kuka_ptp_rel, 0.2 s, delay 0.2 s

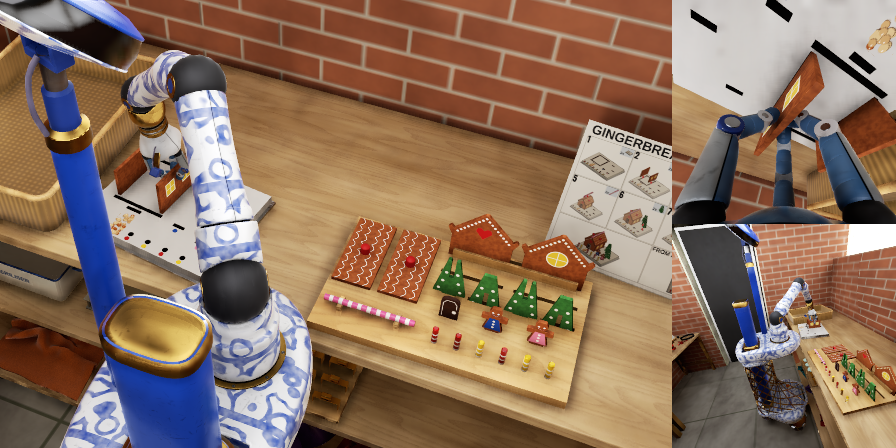R joints -34 49 18 86 -35 46 -13, 485 361 896, 21 -7 -98, 14 99 -5, 4, tips 0 -14 147, 4 5 146, -9 5 145. Torso joints 576. Base. Camera -738 -435 2216, 66 22 -72, 35 -94 3

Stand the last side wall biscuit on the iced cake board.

PTP_REL {A1 0.00, A2 0.05, A3 0.02, A4 -0.14, A5 0.02, A6 0.09, A7 -0.05}
GRIP(0.0)
